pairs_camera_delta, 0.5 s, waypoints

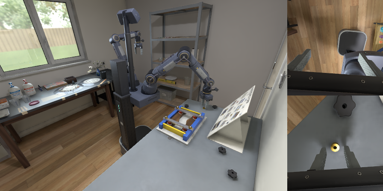R 540 89 1143, 6 90 44, 25 41 -88, 40. L -61 -529 1618, 6 90 44, 63 31 -72, 110. Base. Camera 653, -6 -89 -44

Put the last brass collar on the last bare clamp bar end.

R: position x=+2 y=+16 z=+8 rotation rx=+0.0 ry=-0.1 rz=+0.1 grip=-40 | L: position x=+0 y=+0 z=+0 rotation rx=+0.0 ry=+0.0 rz=-0.1 | base forward=+0 left=+0 turn_left=+0.0
